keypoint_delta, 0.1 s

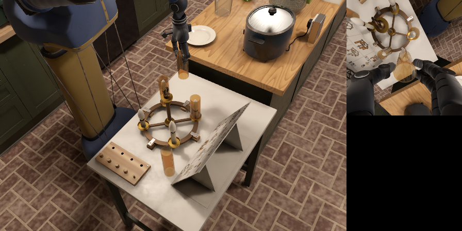R -20 908 1116, 2 100 0, -31 1 95, 43, tips 0 -33 176, 15 31 178, -15 33 178. Base. Camera 1255, -5 77 64, 100 7 0

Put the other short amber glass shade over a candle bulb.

R443480473494501515503500486t500511497i500492498m500490498 B500500500
